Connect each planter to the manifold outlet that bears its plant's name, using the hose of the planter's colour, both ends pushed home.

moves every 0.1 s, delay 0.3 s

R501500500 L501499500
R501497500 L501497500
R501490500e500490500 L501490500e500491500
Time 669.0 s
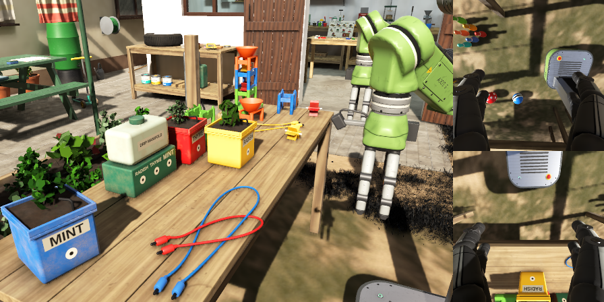C522 R604576518500600500460500408126t518426647i518574647m482574647r482426647e675541528 L570576398500600500540500592126t518574647i518426647m482426647r482574647e631541436

R500481500e500482500 L501482500e500483500
R501476500e499478500 L501475500e500477500
R501477500e500478500 L501476500e500477500
R501481501e500480500 L500480501e500480500
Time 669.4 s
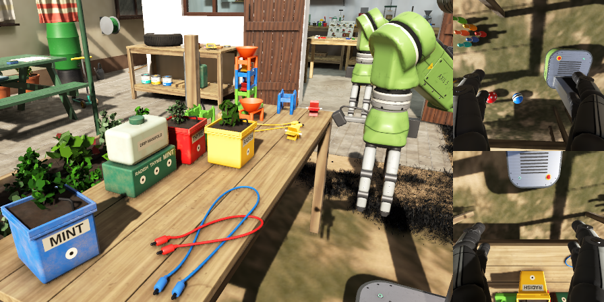C522 R604573518500600500460500408126t518426647i518574647m482574647r482426647e675539528 L570573398500600500540500592126t518574647i518426647m482426647r482574647e631540436

R501488501e500487500 L500489501e500488500
hold
R500499500
L501499500
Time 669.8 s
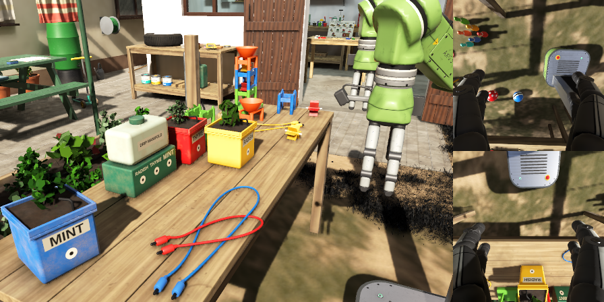C522 R604564518500600500460500408126t518426647i518574647m482574647r482426647e675530528 L570564398500600500540500592126t518574647i518426647m482426647r482574647e631530436

hold
Lt500499500i500501500m500501500r500499500
R500500501500498500500t500506500i500494500m500494500r500506500 L500500501500502500500t500494500i500506500m500506500r500494500
R498500502500495500500t500512500i500489500m500489500r500511500 L498503501500505500500t500488500i500512500m500512500r500488500
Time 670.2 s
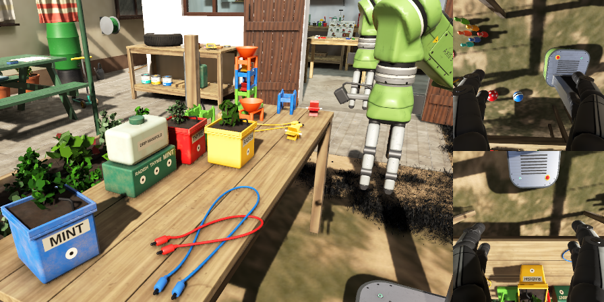C522 R604564518500600500460500408126t518426647i518574647m482574647r482426647e675529528 L570564398500600500540500592126t518574647i518426647m482426647r482574647e631529436

R493501505500490500500t500511500i500489500m500489500r500511500 L494506503500510500500t500489500i500512500m500512500r500488500
R489501508500484500500t500509499i500490499m500490499r500510499 L490510505500515500500t500491500i500511500m500511500r500489500
R485501511500478500500t500506500i500489500m500489500r500511500 L486514507500522500500t500494500i500511500m500511500r500489500
R482500513500473500500t500505500i500489500m500489500r500511500 L483517509500527500500t500495500i500511500m500511500r500489500
R480499515500470501500t500505500i500488500m500488500r500512500 L482518511500530501500t500495500i500511500m500511500r500489500
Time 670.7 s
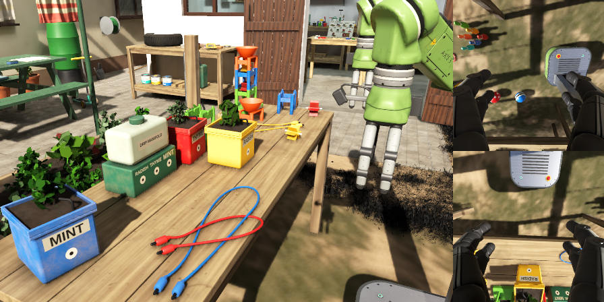C522 R602564519500600500467500406110t518437647i518563647m482563647r482437647e673529528 L569565398500600500547500588110t518563647i518437647m482437647r482563647e630530436

R479498516500469501500t500507500i500489500m500489500r500511500 L483519512500530501500t500493500i500511500m500511500r500489500
R480498517501469501500t500508500i500489500m500489500r500511500 L484519512500531501500t500492500i500511500m500511500r500489500
R481497517501469500500t500508500i500488500m500488500r500512500 L485518513500531500500t500491500i500512500m500512500r500488500
R482496518500469500500t500508500i500488500m500488500r500512500 L485518513500530500500t500491500i500512500m500512500r500488500
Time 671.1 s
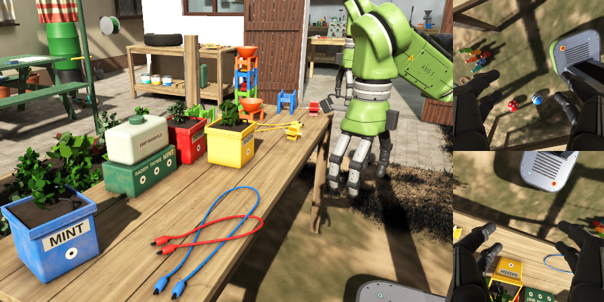C522 R595564524500600500502500400090t518444647i518550647m482550647r482450647e666530527 L562572402500600500575500566089t518556647i518450647m482450647r482550647e627534435

R482495519500469501500t500509500i500488500m500488500r500512500 L486518514501530500500t500491500i500512500m500512500r500488500
R483495518500471501500t500509500i500488500m500488500r500512500 L489517514501528501500t500492500i500512500m500512500r500488500
R486495515501475501500t500511500i500488500m500488500r500512500 L492514513500524501500t500489500i500511500m500511500r500489500
R490496511501482501500t500512500i500494500m500494500r500506500 L495509510500518501500t500488500i500506500m500506500r500494500
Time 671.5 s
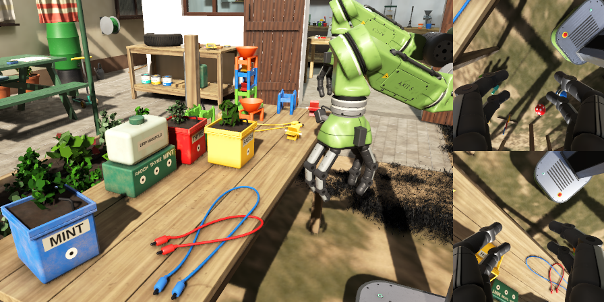C522 R586563531501600500545499411066t518454647i518537647m482537647r482463647e658528528 L555580407500600500596500528065t518545647i518464647m482464647r482536647e624538434

R494498507500488501500t500512500i500495500m500495500r500505500 L498505508500512501500t500488500i500504500m500504500r500496500
R498498504500493501500t500506500 L500502504500506500500t500498499i500504499m500504499r500496499
Rt500513496i500478492m500478492r500522492 L501501502500502500500t500486495i500523491m500523491r500477491
Rt500503500i500499500m500499500r500501500 Lt500496500i500501500m500501500r500499500
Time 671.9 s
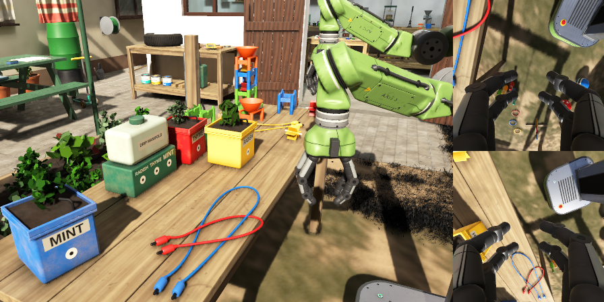C522 R580562537500600500573500432040t518467647i518524647m482524647r482476647e651527530 L551586412500600500600500493040t518532647i518476647m482476647r482524647e623540434

R501500500t500507498i500492497m500492497r500508497
Rt500499502i500510503m500510503r500490503 Lt500502502
hold
Lt500499500
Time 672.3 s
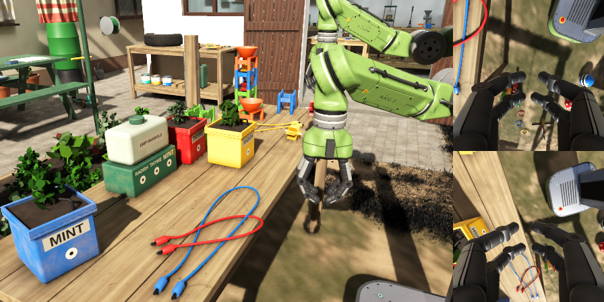C522 R579561538499600500578500437015t518480645i518511643m482511643r482489643e650527530 L551587413500600500599500487014t518520644i518490643m482489643r482510643e623540434

R502499500 L502498500r500501500
hold
hold
hold
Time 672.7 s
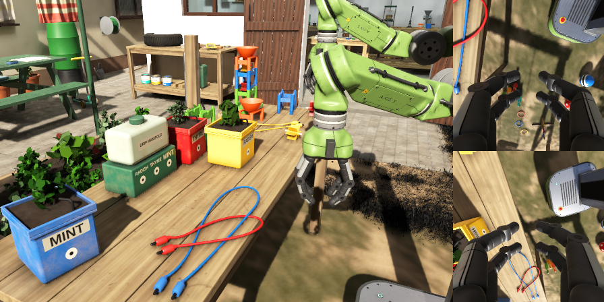C522 R579561538499600500578500437025t518479647i518520646m482520646r482480646e650527530 L551587413500600500599500488026t518522647i518479647m482479647r482521647e623540434

hold
B504500502
B510499506
B517498510
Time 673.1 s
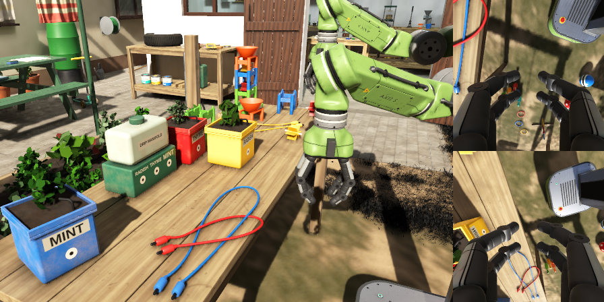C522 R579561538499600500577500437026t518479647i518521646m482521646r482479646e650527530 L551587413500600500599500488026t518521647i518479647m482479647r482521647e623540434

B524497514
B531497518
B537496522
B542496525
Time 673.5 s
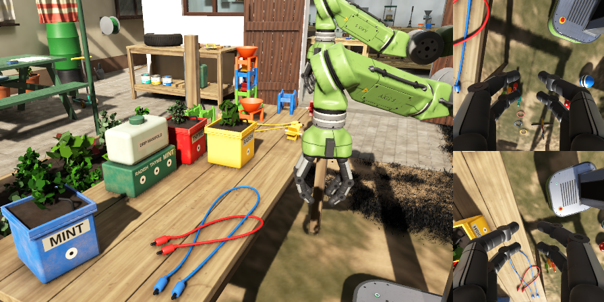C522 R576561538499600500578501438026t518479647i518521646m482521646r482479646e646527531 L549587413500600500599500489026t518521647i518479647m482479647r482521647e621540435

B547496528
B552496531
B556495533
B559495535
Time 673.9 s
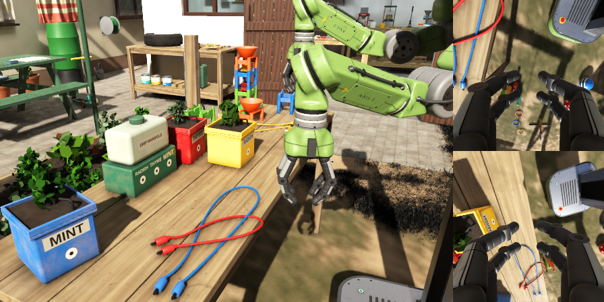C522 R559561540499600500582500443026t518479647i518521646m482521646r482479646e630527537 L540587413500600500600500495026t518521647i518479647m482479647r482521647e610540440

B562495536
B563495537
B564495538
B564495538
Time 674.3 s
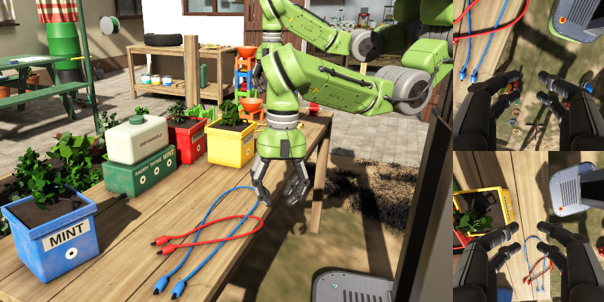C522 R533561540499600500587500451026t518479647i518521646m482521646r482479646e604527543 L526587412500600500600500504026t518521647i518479647m482479647r482521647e594540445

B564494538
B562494537
B560495536
B557496533
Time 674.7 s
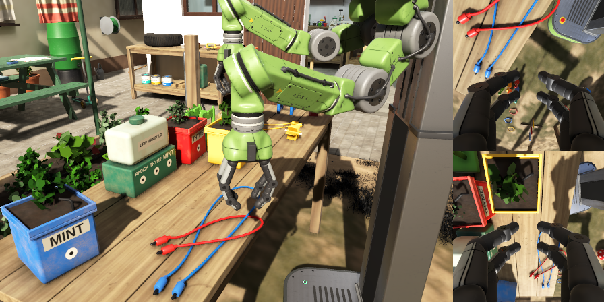C522 R502561537500600500592500460026t518479647i518521646m482521646r482479646e574527548 L510587409500600500599500515026t518521647i518479647m482479647r482521647e574540449

B553495531
B549495529
B544496527
B539497523
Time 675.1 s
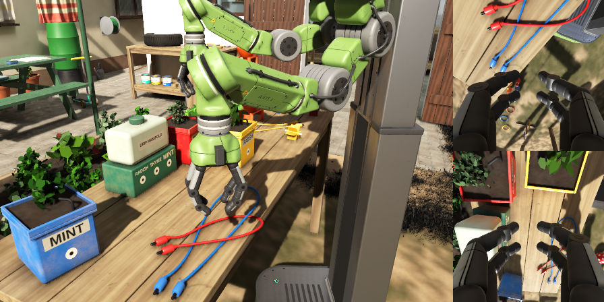C522 R475561531500600500595500470026t518479647i518521646m482521646r482479646e544527549 L495587404500600500597500525026t518521647i518479647m482479647r482521647e555540451

B533497519
B527497516
B520498512
B513499508
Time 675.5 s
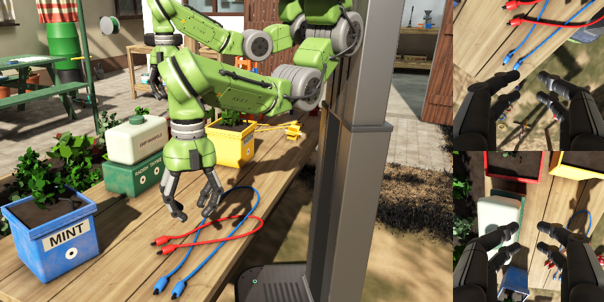C522 R454561524500600500597500478026t518479647i518521646m482521646r482479646e523527548 L484587400500600500594500533026t518521647i518479647m482479647r482521647e540540451

B506499504
hold
hold
hold
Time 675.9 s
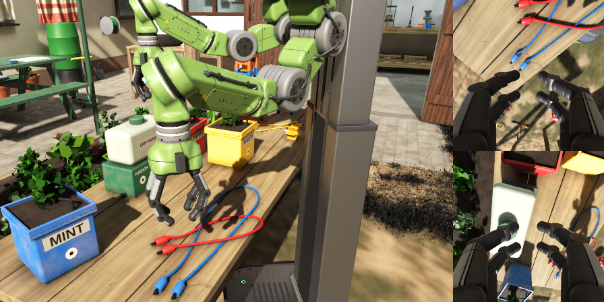C522 R444562520500600500598500481026t518479647i518521646m482521646r482479646e512527547 L479587397500600500593500536026t518521647i518479647m482479647r482521647e533540450

R500500501
hold
hold
hold
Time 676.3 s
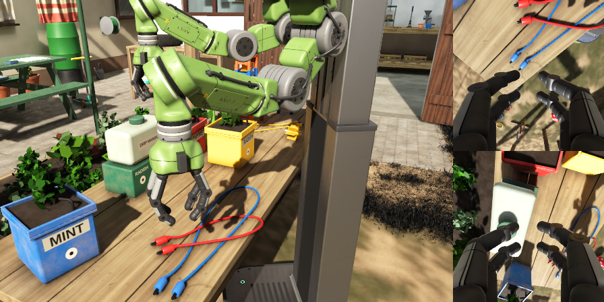C522 R445561520499600500598501481026t518479647i518521646m482521646r482479646e511527547 L480587397500600500593500537026t518521647i518479647m482479647r482521647e533540450

hold
hold
L500495501500501500500
L498491501500503500500
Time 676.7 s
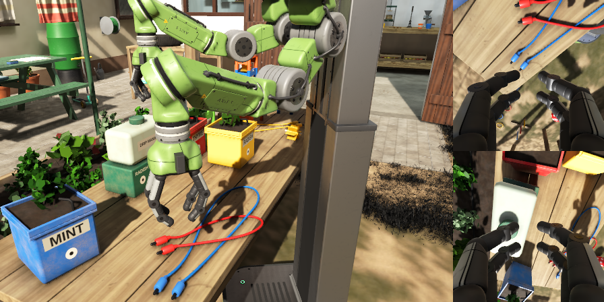C522 R444561520500600500598500481026t518479647i518521646m482521646r482479646e511527547 L479587397500600500593500536026t518521647i518479647m482479647r482521647e533540450

L494492503500506500500
L490496506500511500500
L488503511500517500500
L487509516500522500500
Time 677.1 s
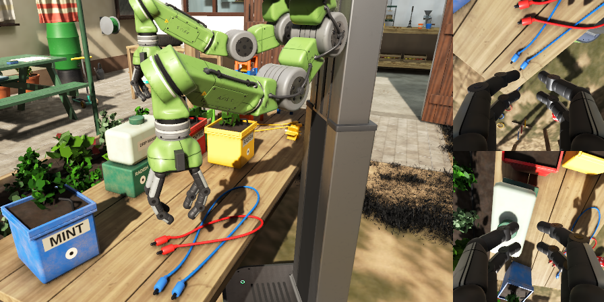C522 R445561520500600500598500481026t518479647i518521646m482521646r482479646e511527547 L479585397500600500594500535026t518521647i518479647m482479647r482521647e533539450

L490515525500526500500
L494519533500528501500
L498522539500530501500
L500524541500531501500
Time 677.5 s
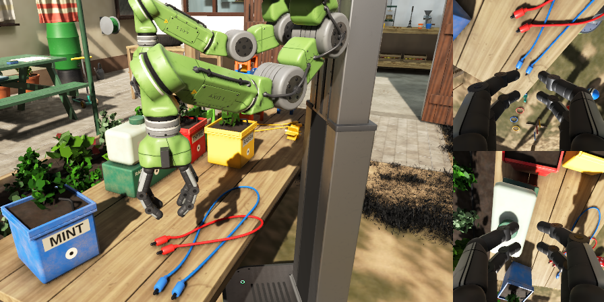C522 R444561520500600500598500481026t518479647i518521646m482521646r482479646e511527547 L474586401501600500599499513026t518521647i518479647m482479647r482521647e531539450

L497527540501531500500
L494531538501531500500
L491533536501531500500
L491534534500529501500
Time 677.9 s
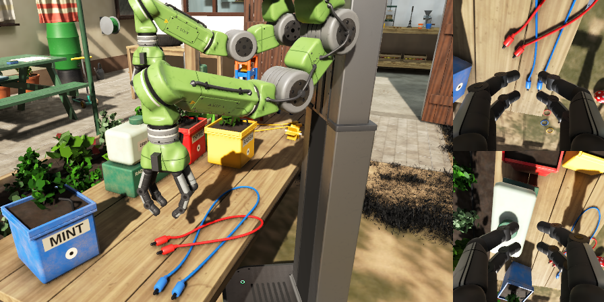C522 R445561520500600500598500481026t518479647i518521646m482521646r482479646e511527547 L472595416500600500596500471026t518521647i518479647m482479647r482521647e537542455

L492533529500525501500
L495531523501519501500
L498524514501512501500
L500516507
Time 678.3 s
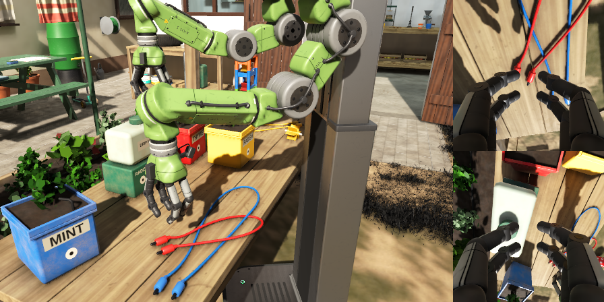C522 R444561520500600500598500481026t518479647i518521646m482521646r482479646e511527547 L468609431501600500574499433026t518521647i518479647m482479647r482521647e540546457

L500508502500501500500
hold
L501500500
hold
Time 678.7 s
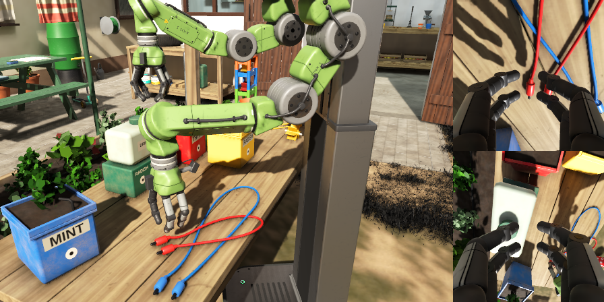C522 R444561520500600500598500481026t518479647i518521646m482521646r482479646e511527547 L467619437501600500560500420026t518521647i518479647m482479647r482521647e540549457

L501500500
L500503498500502501500
L499508495500504501500
L499514493500505500500
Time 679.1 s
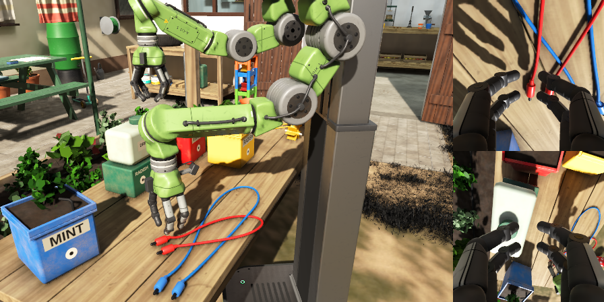C522 R444561520500600500598500481026t518479647i518521646m482521646r482479646e511527547 L466620437501600500560500420026t518521647i518479647m482479647r482521647e540549457

L498517493500505500500
L500517496
L500512498
L501506500
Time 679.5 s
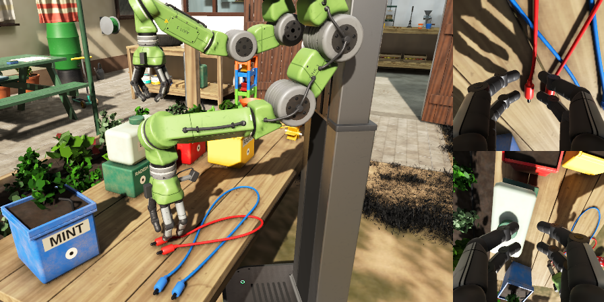C522 R445561520500600500598500481026t518479647i518521646m482521646r482479646e511527547 L466625435501600501555500417026t518521647i518479647m482479647r482521647e539550456

Lm500499500
Li500499500
hold
L502502501t500497500i500502500m500502500r500498500
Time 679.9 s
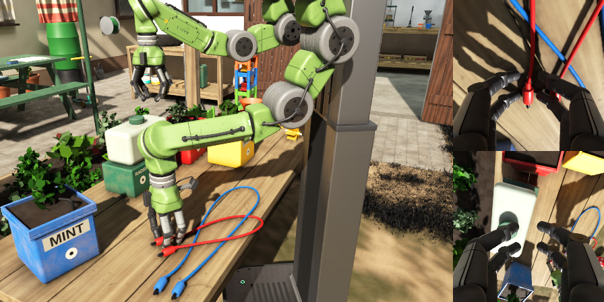C522 R445561521500600500598500481026t518479647i518521646m482521646r482479646e511527547 L465628434500600500554500416026t518521647i518479647m482479646r482521646e538551456

L504502502500501499500t500495500i500504500m500504500r500496500
L506502504
Lt500495500i500504500m500504500r500496500
L504501502t500495500i500504500m500504500r500496500
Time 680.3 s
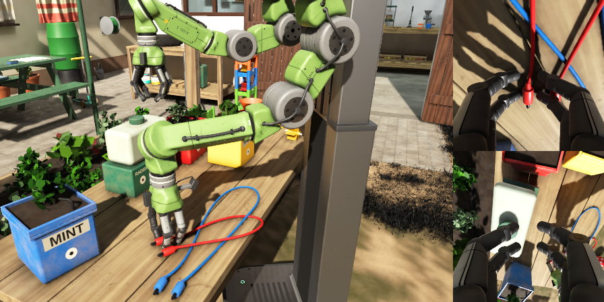C522 R444561520500600500598500481026t518479647i518521646m482521646r482479646e511527547 L465628434500600500554500416024t518520647i518480646m482480646r482521646e538551456

Li500504500r500496500
Lt500495500i500504500m500504500r500496500
Lt500495500i500504500m500499500r500501500
Lt500495500i500504500m500499500
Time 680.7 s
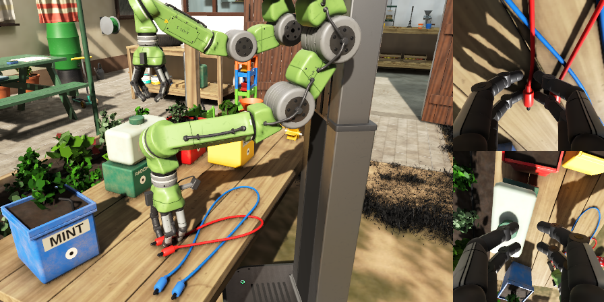C522 R445561520500600500598500481026t518479647i518521646m482521646r482479646e511527547 L466628435501600500553500415013t518514646i518485646m482484646r482516646e539551456

Lt500495500i500504500
Lt500495500i500504500
Lt500494500i500505500
Lt500494499
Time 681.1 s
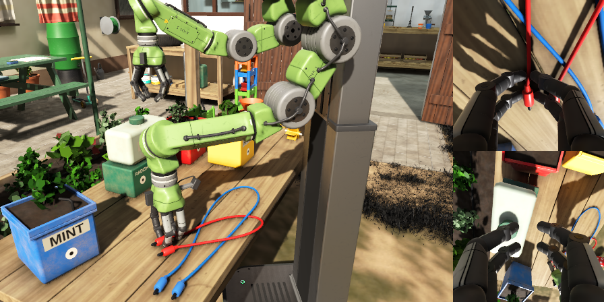C522 R444561520500600500598500481026t518479647i518521646m482521646r482479646e511527547 L466628435501600500553500415004t518509647i518489646m482484646r482517646e539551456

Lt500492499i500507499
L502503502t500494498i500508499
L502502502t500490495i500512495m500509497r500491497
R499500501500503500500 L502497502t500479489i500527485m500524490r500476490
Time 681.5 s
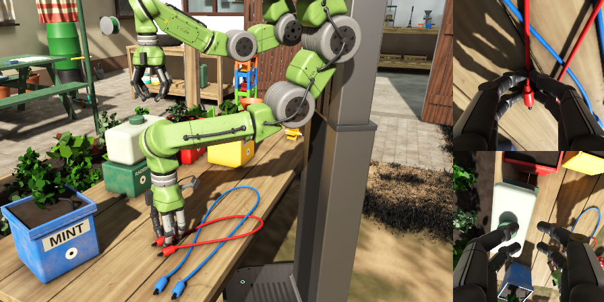C522 R445561520500600500598500481026t518479647i518521646m482521646r482479646e511527547 L467628435501600500553499415001t518508648i518490648m482483646r482517646e538551456

R496500502500508500500 L502489502t500470481i500538474m500535480r500465480
R493501503500515500500 L500478504500502501500t500469480i500540472m500535479r500464479
R490501504500522500500 L499472508500505500500r500465479
R488501506500528501500 L496476514500508500500
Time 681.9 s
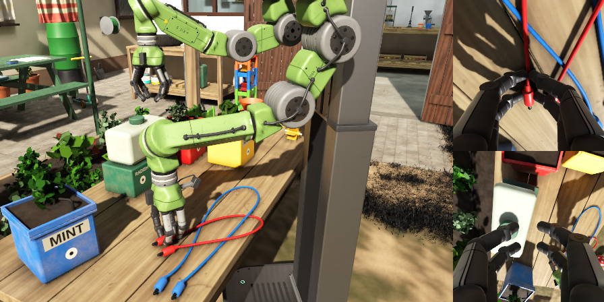C522 R444561521500600500598500479026t518479647i518521646m482521646r482479646e511527547 L467627435501600500553500415001t518507648i518491648m482486646r482514646e539551456

R485502507499531501500 L493485521500511500500t500470481
R484503507499533501500 L489496534501516500500
R484503506500533500500 L484502545501521500500
R485503506500533500500 L482505552500525500500
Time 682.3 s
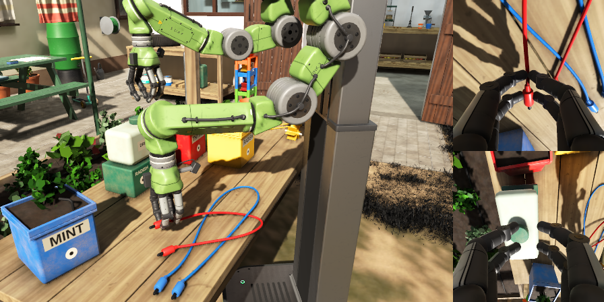C522 R439562522499600500585500448026t518479647i518521646m482521646r482479646e508526547 L465618439501600500546500411000t519507648i518491648m482487645r482514645e540549457

R485503506500533501500 L481504554500528501500
R485504506500533501500 L482501556501529501500
R486504505500533501500 L484497557502529501500
R486505505500534501500e490499500 L489493557501529501500
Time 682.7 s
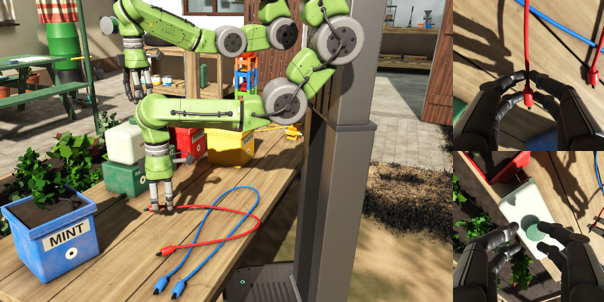C522 R432564525500600500552500414026t518479647i518521646m482521646r482479646e504524546 L458619458501600499516499401000t519507648i518491648m482487645r482514645e536549456

R486506506500534501500e489501500 L495492555501528500500
R486507506500533501500 L503493550501524500500
R487507505500533501500 L509493545501520500500
R487507504500533501500 L512494540501516501500
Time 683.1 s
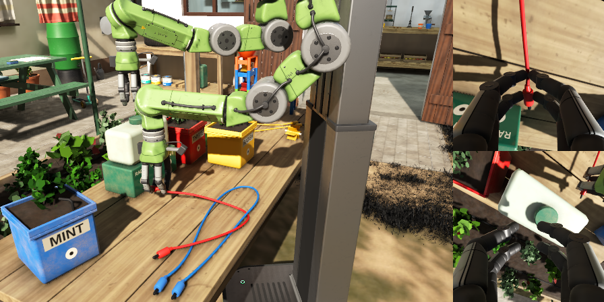C522 R426566527499600501506501400026t518479647i518521646m482521646r482479646e499522546 L452618481500600499475499403000t519507648i518491648m482487645r482514645e527549460

R487508504500533501500 L512495534501512501500
R487508504500533501500 L509501526501508500500
R488509504500534501500 L506508518501505499500
R488510504500534501500 L504513510
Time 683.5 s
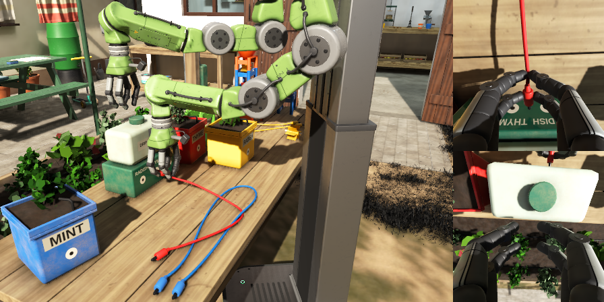C522 R419569529499600501459501409026t518479647i518521646m482521646r482479646e495521546 L455615499500600500450499413000t519507648i518491648m482487645r482514645e524548464

R488511504500533501500 L503513504501501500500
R488511504501533501500 L502508501
R489512503501533501500
R490512503500533501500
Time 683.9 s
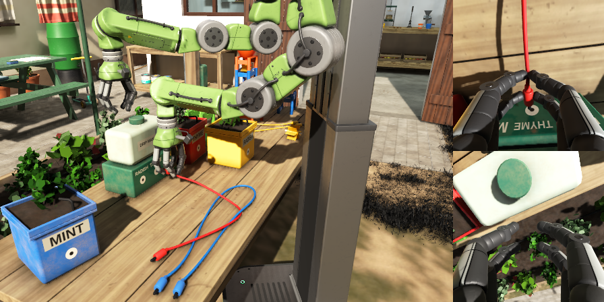C522 R414574531499600502421501438026t518479647i518521646m482521646r482479646e490520546 L457619506500600500445500417000t519507648i518491648m482487645r482514645e523548466

R491513503500533501500
R491514503500533501500e488503499 Le499499500
R491514502500534500500e488508499 Le499498500
R492515502500534500500e488506499
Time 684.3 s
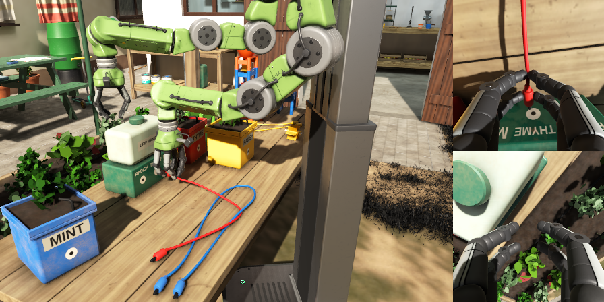C522 R409579532500600503402501481026t518479647i518521646m482521646r482479646e485518546 L458620506500600501444501417000t519507648i518491648m482487645r482514645e524549466

R493515502501533501500e490502500
R495516502501533501500 L500499500
R496516501500533501500
R498517500500534500500
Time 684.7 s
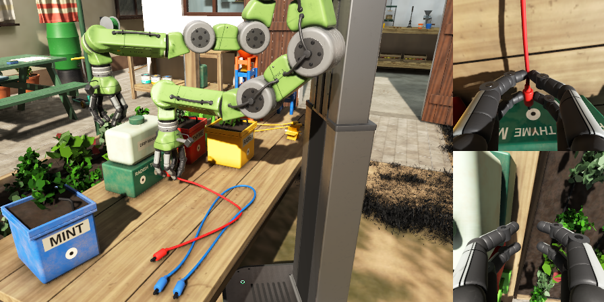C522 R405586533502600503404501530026t518479647i518521646m482521646r482479646e480520545 L458620506500600501444501417000t519507648i518491648m482487645r482514645e524549466

R499517499500533500500
R501518499500533500500
R502518498500533501500
R504519497500534500500
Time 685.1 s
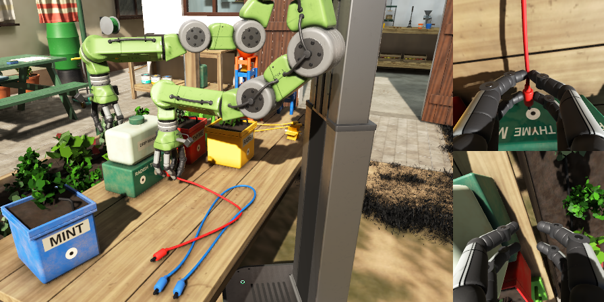C522 R403593533504600503429501570026t518479647i518521646m482521646r482479646e477519545 L457620506500600501444501417000t519507648i518491648m482487645r482514645e523549466

R506518496501534500500
R508520496500534500500
R510522495500533500500
R511524495500533500500
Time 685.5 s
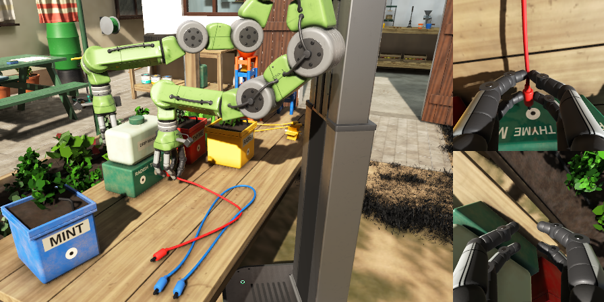C522 R404601533505600501469501595026t518479647i518521646m482521646r482479646e475520545 L457620506500600501444501417000t519507648i518491648m482487645r482514645e523549466

R512525495500532500500
R511526495500528500500
R510525496500522500500
R507521497500514501500
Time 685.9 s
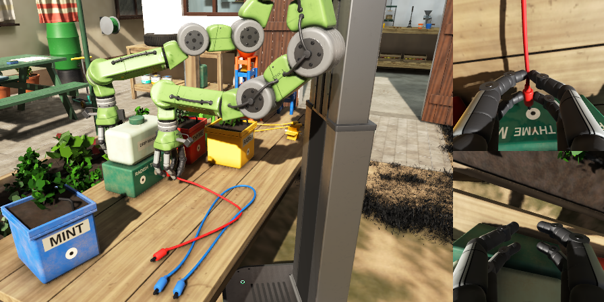C522 R407610531505600499517500599026t518479647i518521646m482521646r482479646e476522545 L457620506500600501444501417000t519507648i518490648m482487645r482514645e523549466

R505517499500507501500
R502509499
R501502500500501500500
hold
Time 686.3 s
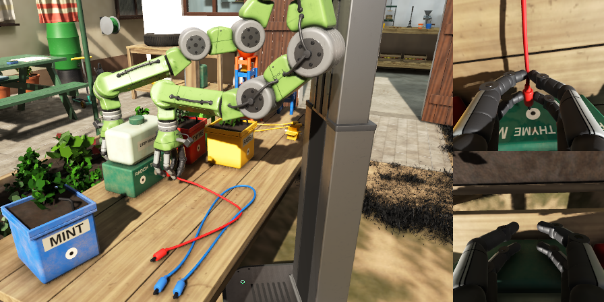C522 R410620529505600498543500590026t518479647i518521646m482521646r482479646e477525544 L457620506500600501444501417000t519507648i518490648m482487645r482514645e523549466

hold
hold
hold
R501499499
